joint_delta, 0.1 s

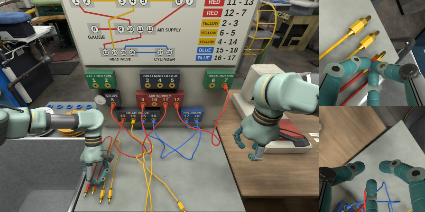R joints 82 57 -74 127 135 -134 8, 405 -291 1100, 5 -13 -99, -34 93 -14, 27, tips 0 -21 146, 19 10 146, -19 10 146. L joints 83 37 -118 86 144 -99 72, 377 249 918, -59 0 -81, -81 0 59, 4, tips 0 6 143, 11 -4 145, -11 -4 145. Torso joints 488. Base. Head 0 40. Camera 112 0 1532, 76 0 -65, 0 -100 0

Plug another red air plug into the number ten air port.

R500500500500500500500501i500501500m500500500 L505505526522491484438496t500497498i487505493m512505493 B500500500
